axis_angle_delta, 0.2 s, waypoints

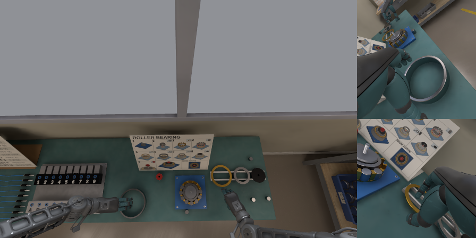R 142 -250 68, 23 8 -97, 91 33 25, 23, tips 15 21 124, 15 73 125, 6 44 73, -10 40 65. L 98 321 98, 0 0 -100, -2 100 0, 96, tips 15 30 113, 21 -123 113, 4 -123 114, -13 -124 111. Base. Head 0 69. Camera 216 0 1031, 36 0 -93, 0 -100 0

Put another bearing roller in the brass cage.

right position: -2.2 -16.5 -1.6; rotation: -0.15 0.21 0.97 35.8; thumb: 0.0 0.0 0.0; index: 0.0 0.0 0.0; middle: 0.0 0.0 0.1; ring: 0.0 0.0 0.0
left position: 0.0 0.0 0.0; thumb: 0.0 0.0 0.0; index: 0.0 0.0 0.0
base: 0.0 0.0 0.0
head: -0.2 0.0
